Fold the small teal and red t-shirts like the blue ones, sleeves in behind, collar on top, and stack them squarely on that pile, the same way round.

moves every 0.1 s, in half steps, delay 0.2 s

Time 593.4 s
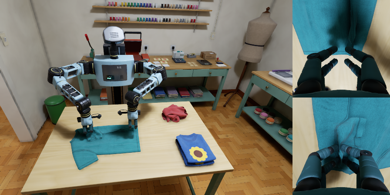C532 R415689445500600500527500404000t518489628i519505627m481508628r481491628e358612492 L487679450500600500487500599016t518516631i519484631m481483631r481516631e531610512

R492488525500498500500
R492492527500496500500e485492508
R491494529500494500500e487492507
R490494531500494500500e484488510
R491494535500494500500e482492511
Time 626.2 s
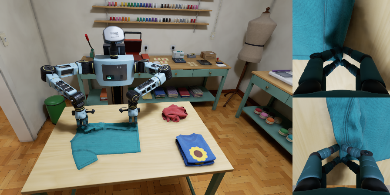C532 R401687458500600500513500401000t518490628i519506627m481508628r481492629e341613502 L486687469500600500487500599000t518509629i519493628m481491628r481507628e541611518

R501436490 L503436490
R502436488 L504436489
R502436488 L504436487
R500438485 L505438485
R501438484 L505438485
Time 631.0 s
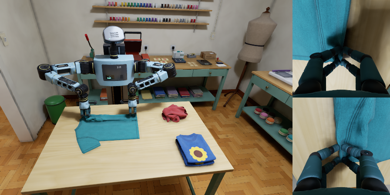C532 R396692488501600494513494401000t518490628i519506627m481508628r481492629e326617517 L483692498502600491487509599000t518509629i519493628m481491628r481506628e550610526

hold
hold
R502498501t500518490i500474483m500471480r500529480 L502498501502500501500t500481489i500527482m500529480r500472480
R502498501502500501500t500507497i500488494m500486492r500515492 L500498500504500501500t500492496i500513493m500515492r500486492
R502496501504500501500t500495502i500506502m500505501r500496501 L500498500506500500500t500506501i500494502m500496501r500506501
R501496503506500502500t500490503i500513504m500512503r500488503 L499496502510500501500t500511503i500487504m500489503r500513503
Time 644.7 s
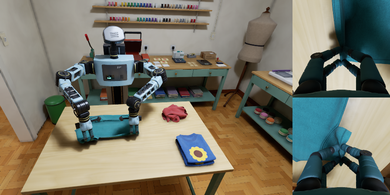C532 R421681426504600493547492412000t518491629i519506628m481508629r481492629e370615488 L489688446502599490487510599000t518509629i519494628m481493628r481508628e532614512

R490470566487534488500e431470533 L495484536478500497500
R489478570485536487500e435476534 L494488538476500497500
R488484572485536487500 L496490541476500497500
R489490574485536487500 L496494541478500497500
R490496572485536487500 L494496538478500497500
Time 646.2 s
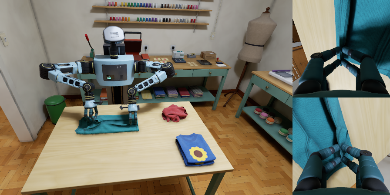C532 R415680465508589456476459412000t518491629i519506628m481508629r481492629e338610505 L487687466508583445489555583000t518509628i519494628m481493628r481507628e546608523

R498534520495510496500 L498516512492500500500
R498528514 L500512508
R499520510498504499500 L500508506
R500514506 L501506504
hold
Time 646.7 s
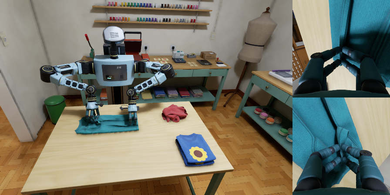C532 R414687470507587451466456417000t518491628i519506628m481508629r481492629e339614503 L486690469508579439489561578000t518509628i519494628m481493628r481507628e546610522

R499502502
L499500502
hold
hold
hold
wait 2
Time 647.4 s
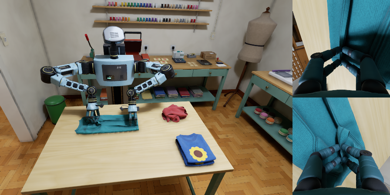C532 R414689471506587451465455417000t518491628i519506628m481508629r481492629e339615503 L486691469508579439489561578000t518509628i519494628m481493628r481507628e546611522

R501498504501500498500 L499498502498500499500
R501498509504500499500e503492499 L499498504
R500498513506500500500 L500500506
R501498517510500501500 L500500508
R502500520512500502500
R502500520512500502500 L500498506
R501500517510500501500 L500498506
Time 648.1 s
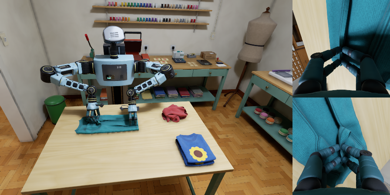C532 R414689473506589454465459416000t518491629i519506628m481508629r481492629e339614503 L486691470508579439489562578000t518509628i519494628m481493628r481507628e546611522

R500498515
R501498511504500501500
hold
hold
hold
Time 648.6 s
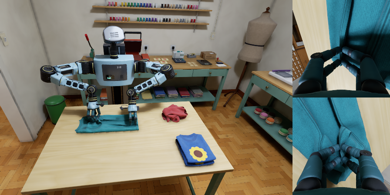C532 R415689476506591459466463413000t518491629i519506628m481508629r481492629e339614503 L486691470508579439489562578000t518509628i519494628m481493628r481507628e546611522

R499500502502500501500t501521488r500532477 L499498502502500501500t500479488i500529479r500470478
R499498502504500501500t501515492i500478486m500476485r500524485 L499496504506500500500t500485493i500521487m500523486r500478486
R501496503508500500500t501502499i500496498m500494497r500506497 L499494504510500501500t500498499i500503498m500505497r500495497
R501496504510500501500t500492502i500510503m500508502r500492502 L501494504514500502500t500508502i500490502m500491502r500509502
R503496505510500501500t500491502i500513503m500511502r500489502 L501494504514500502500t500510503i500487503m500489503r500511503
R503496505510500501500t500490503i500514504m500512503r500488503 L499492504514500502500t500510503i500486504m500487504r500513504
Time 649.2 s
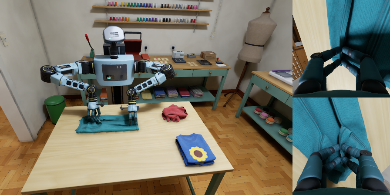C532 R415689476505592461466465413000t518491629i519506628m481508629r481492629e340614503 L486691470508580441489560580000t518509629i519494628m481493628r481508628e546610522

R503496505510500501500t500496502i500507502m500507502r500493502 L499492502512500502500t500504501i500493502m500493502r500507502
R501496504508500500500t500497501i500504501m500504501r500495501 L499494502512500502500t500503500i500496501m500496500r500504500
R501496504506500502500t500499500i500502500r500498500 L501494504
R500494506506500502500 L500494508508500500500
R501490511510498503500 L498490512510500501500
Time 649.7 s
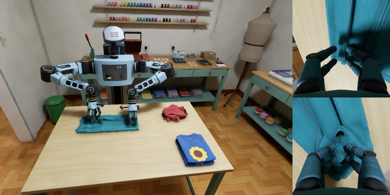C532 R415689477504595468466472410021t518481632i519519632m481519631r481481631e340613502 L486690471507586449488551585021t518519631i519481631m481481631r481519631e546609523

R502486513514498502500 L497486516514500502500
R503480516520496504500 L496480520518500503500
R505478518522496503500 L497476522522500503500
R507474519522492505500 L498474518526500504500e498480506
R507472517520488504500e509482497 L500472515528500505500e495482503
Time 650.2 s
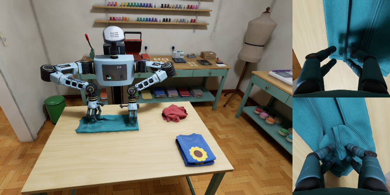C532 R415687479503597476468478408024t518480631i519520632m481520632r481480631e341612502 L485688473506590457488544589024t518521631i519480631m481480631r481520631e547607523

R508470515517482505500 L500470508530500505500e497482503
R508468513515478505500 L500468508532500504500
R510468514513476504500 L500468506532500504500
R509466511514476502500 L501466504532500504500
R510468509512476502500 L501468504530500505500
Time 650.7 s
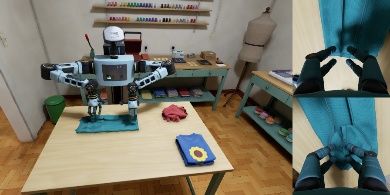C532 R417681482501600490477491403024t518480631i519520632m481520632r481480631e343608501 L485682476503597475487525596024t518521631i519480631m481480631r481520631e546603525

R510470507510480501500 L501470503528500505500
R508476507508484502500 L501478503522500505500
R505482504506490502500 L501484503514500502500
hold
L499494502
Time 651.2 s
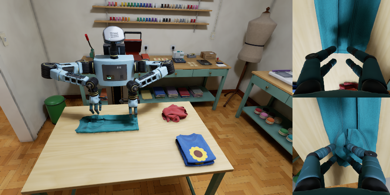C532 R419675484501600498493499400024t518480631i519520632m481520632r481480631e345606500 L485676477500600497487503599024t518521631i519480631m481480631r481520631e545603523

hold
L499498502500500500500
hold
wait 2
R497502501500498500500t500499500m500501500r500499500 L500500500500498500500t500503500i500497500m500497500r500503500
R494506500 L501500498500494500500
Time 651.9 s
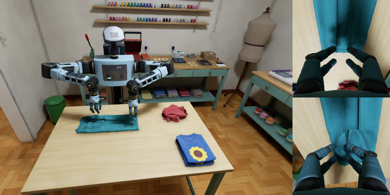C532 R419674484500600500495500400024t518480631i519520632m481520632r481480631e345606500 L485675478500600500487500599024t518521631i519480631m481480631r481520631e545603523

R489514496500494500500 L502502494500486500500i500497500
R482522492500492500500 L505502491500480500500
R478530491500488500500 L506504489500472500500
R476536490500486500500 L507504485500466500500
R478538491499486502500 L507506485500462500500e492498493
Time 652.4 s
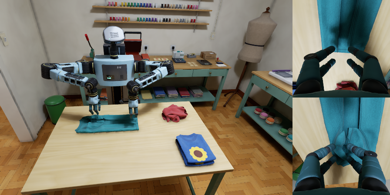C532 R417676483500600500499500400025t518479631i519520632m481521632r481479631e344607501 L486675476500600500479500598030t518523631i519477631m481477631r481523631e544603523

R482536490497486501500 L507506483500460500500e490496493
R488536492498488499500 L507506483500460500500
R494536494498490499500 L508504482498460499500
R497536497500492500500e504508495 L507504483498460499500
R498534499 L507506483498460499500
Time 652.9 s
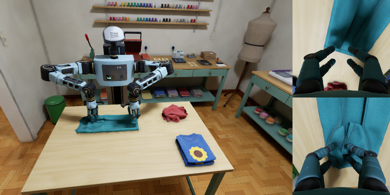C532 R413684481500600500509500400025t518479631i519520632m481521632r481479631e342611502 L487677472500600500453500588030t518523631i519477631m481477631r481523631e543603522

R499530497500496500500 L507506483500460500500
R499526497 L507506483500462500500
R498520499 L507504485500466500500
R500514500500498500500 L506504489500470500500
L502502492500478500500
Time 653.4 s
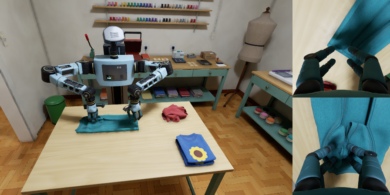C532 R413691480500600500512500401025t518479631i519520632m481521632r481479631e342613501 L489678468500600500429500571030t518523631i519477631m481477631r481523631e542603520

L502502494500486500500
L501500496498492499500
Rt500500499
Rr500499500
hold
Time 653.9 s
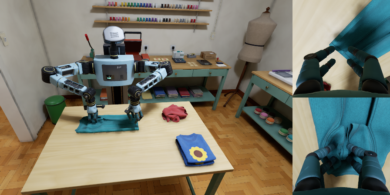C532 R413692480500600500513500401025t518479631i519520632m481521632r481479631e343614500 L489679467500600500421500561030t518523631i519477631m481477631r481523631e541604520

hold
Rt501500500
Rt501498500i500503499m500502499r500497500
hold
R499496502498498499500t500497501m500502500r500497501 L499500502500498500500
R499492502 L500500500502494501500
R501486504500496500500r500498501 L502500501502492501500
R501480504500496500500t499500500 L503500499502488501500
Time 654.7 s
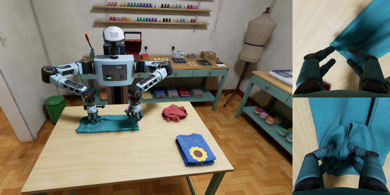C532 R413692479500600500513500401030t519477631i519523631m481522631r481477631e343614500 L489679466500600500420500560030t518523631i519477631m481477631r481523631e541604520

R503474503500494500500t500501500 L503500499500486500500
R503468503500494500500r500501500 L501502496500482500500
R505466504500492500500t500501500 L501502496503480499500
R505464504500492500500 L502502494503476499500e488496492
R507466504500488500500 L504502495503472499500
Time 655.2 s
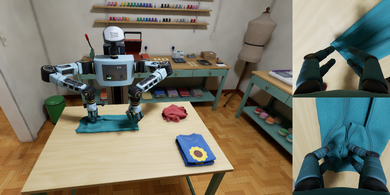C532 R413687480500600500517500401030t519477631i519523631m481523631r481476632e342612501 L490679466500600501415500552030t518523631i519477631m481477631r481523631e541604519

R511476506500482500500 L504504495503470499500
R517486507499474502500 L504504495504468499500
R526494510497466501500 L504506495504466499500
R536496511497458501500 L504504495503466499500
R548498515497454501500e541488475 L504506495503466499500
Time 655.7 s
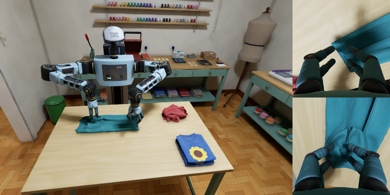C532 R415682481500600500529500404030t519477631i519523631m481523631r481477632e343610501 L490680464501600504406499533030t518523631i519477631m481477631r481523631e539604518

R555498517497454501500 L501504496503466499500
R565500520497454501500 L501506496504466499500
R573500521497454501500 L501506498504466499500
R583500524496452501500 L503506499503466499500
R589498524496452501500 L502504501503468499500e493498496
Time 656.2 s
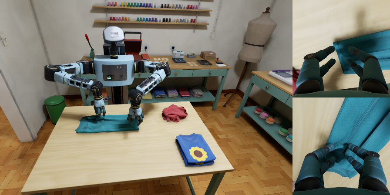C532 R426682483499600498558499419030t519477631i519523631m481523631r481477632e352608496 L491681463500600507400499509030t518523631i519477631m481477631r481523631e537605517

R593498525496452501500 L502504501502472501500
R593498525497454501500 L499504502502478501500
R595500526497454501500e595500484 L499506502
R595500526498454499500 L499506502
R593500525496454499500 L499506502
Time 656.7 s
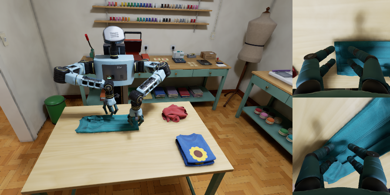C532 R445682488498600495582499443030t519477631i519523631m481523631r481477632e370608489 L491682463499600508401500488030t518523631i519477631m481477631r481523631e536605516

R591498524496454499500 L499506502
R586498521496452501500 L499506502
R582498519497452501500 L499506502
R574500517497452501500 L499506504
R569500515498456499500e565508512 L497508503
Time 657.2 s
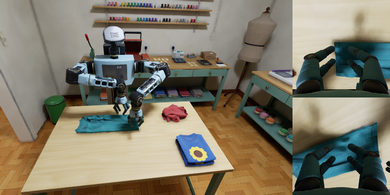C532 R464682492499600493597499475030t519477631i519523631m481523631r481477632e389609488 L491684463499600509401500487030t518523631i519477631m481477631r481523631e536605516

R559502512498464499500e555504513 L497508503
R551504510498472499500 L497508503
R544508507498480499500 L499506504
R537514508498484499500 L498506506
R531518508498488499500 L498506506
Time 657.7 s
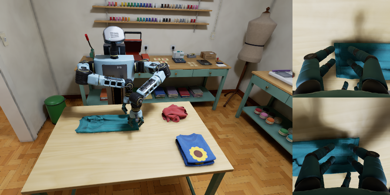C532 R478682494500600492600500502030t519477631i519523631m481523631r481477632e403611490 L491686463499600508401500487030t518523631i519477631m481477631r481523631e536606515

R525518506500490500500 L496506505
R522516505500492500500 L497504503
R518514503500494500500 L497504503
R513512504
R510510503499496497500 L499502504
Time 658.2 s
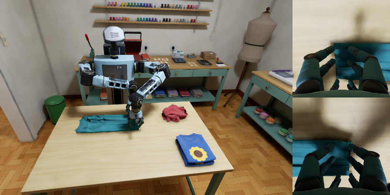C532 R485686495500600492599501511030t519477631i519523631m481523631r481477632e410614492 L491687463499600508401500487030t518523631i519477631m481477631r481523631e536607515

R506506502
hold
R499500502500498500500
hold
hold
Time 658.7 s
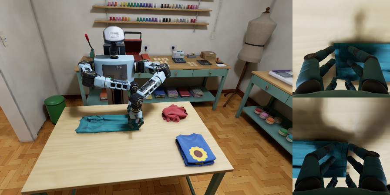C532 R487688495501600491599500513030t519477631i519523631m481523631r481477632e412616493 L491688464499600508401500487030t518523631i519477631m481477631r481523631e537607515

hold
hold
hold
L495498503
R496498501
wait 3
R497500501
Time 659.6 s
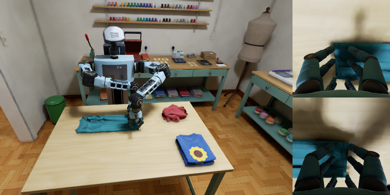C532 R487688495501600491599500513030t519477631i519523631m481523631r481477632e412616493 L491688464499600508401500487030t518523631i519477631m481477631r481523631e536607515

R497502501 L499502502
R498506499 L499504502
R500510500 L499510502
R501514498 L501514503
R503516499 L501516503
R503518497498500499500 L501518503
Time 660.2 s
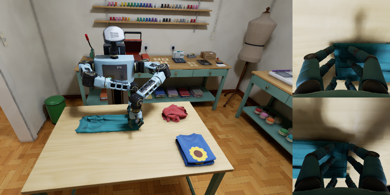C532 R487689495501600491599500513030t519477631i519523631m481523631r481477632e412616493 L491689464499600509401500487030t518523631i519477631m481477631r481523631e536607515

R503518497 L501518504
R501516496 L501518504502500501500
R501514498 L501514504
R499510497 L499510502
Ri500500501
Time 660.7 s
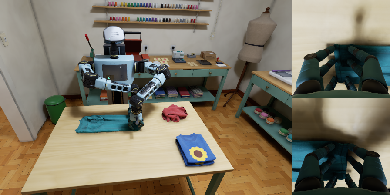C532 R488693494501600491599500513030t519477631i519523631m481523631r481477632e413618493 L492693464498600509401500487030t518523631i519477631m481477631r481523631e537609515

Lt501500500
L500504500501500498500
R500504500
Rt500504499i500494498m500493498r500507498 Lt500497499i500507498m500506498r500494498
Rt500510497i500484495m500483495r500517495 Lt500488496i500520492m500519493r500480493
Rt500516494i500475490m500475490r500525490 Lt500480492i500532485m500531486r500469486
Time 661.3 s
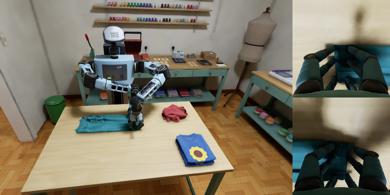C532 R487693494501600491599500513030t519477631i519523631m481523631r481477632e413619493 L491693464498600509401500487029t519523631i519477631m481477631r481523631e536610515

Rt500515495m500479491r500522491 Lt500480492i500529485m500529486r500471486
Rt500507499i500490497m500491497r500510497 Lt500488496i500515493m500515493r500485493
Rt500501501i500499501m500496499r500504499 Lt500494500i500506499m500509498r500492498
Rt500500502i500502502m500499501r500501501 L499500504t500498501i500502501m500504500r500496500
R497500501t500499502i500502502m500499501r500500501 Lt500499501i500501501m500502500r500498500
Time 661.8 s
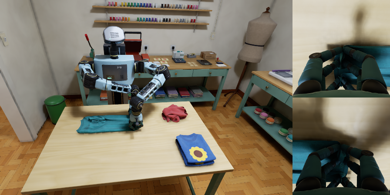C532 R488694494501600491599500513001t519489627i519506626m481508627r481492627e413619493 L492694464499600509401500487001t519512627i519494625m481492626r481508626e536610515

Rt500498501i500504502m500502501r500498501 Lt500501501i500498501m500499501r500500501
Rt500495502i500507503m500506502r500494502 Lt500504502i500493503m500494502r500506502
Rt500493502i500509502m500509502r500491502 Lt500507502i500490503m500491503r500509503
Rt500492502i500508502 Li500490503m500491503
Rt500492502i500506501 L497502501t500508503r500506502
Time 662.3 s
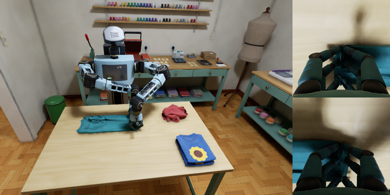C532 R488694494501600491599500513007t519488629i519512630m481512629r481488629e413619493 L492694464499600509401500487007t519512629i519489629m481489629r481511629e536610515

Rt500495502i500502501m500500501r500499501 Lt500504502i500499501m500499501r500501501
Rt500501500i500496499m500496499r500504499 Lt500498500i500508498m500508498r500493498
Rt500507498i500487496m500487496r500512496 Lt500493497i500516494m500516494r500485494
Rt500512496i500480492m500481492r500519492 Lt500490496i500520492m500519492r500482492
Rt500514495i500478490m500479490r500521490 Lt500490496i500517492m500516492r500484493
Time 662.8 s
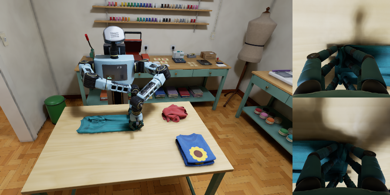C532 R488693494501600491599500513015t518485630i519516631m481516631r481485630e413619493 L492693464499600509401500487013t519514630i519485631m481486630r481514630e536610515

Rt500513495i500481490m500481490r500519490 Lt500490497i500514493m500516492r500484493
Rt500513494i500481489m500479489r500521489 Lt500488495i500517490m500520489r500480490
Rt500515493i500478487m500477487r500524487 Lt500480490i500528481m500530480r500470480
Rt500518491i500473483m500473483r500528483 Lt500480489i500529480m500532478r500469479
Rt500521489i500470480m500469479r500531479 Lt500479489i500530479r500469478
Rt500521488i500470479m500468478r500531478 Lm500533477
Ri500469478m500468477r500532477
Lt500479488i500530478
Lr500468477
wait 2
R499498502 L499498502
R499496502 L499496502
R501490503 L501490503
R501484504 L501484503e497486501
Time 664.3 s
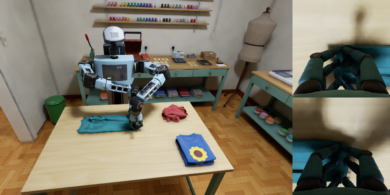C532 R488694494501600491599500513000t518491629i519507628m481508629r481492628e413619493 L492694464499600509401500487000t519510628i519493628m481491629r481508628e536610515

R502478507 L501476503e499486502
R502472507 L501470503e501484504
R502464507 L503464503
R505456506e503478503 L506456502
R504448508e503474503 L506448502
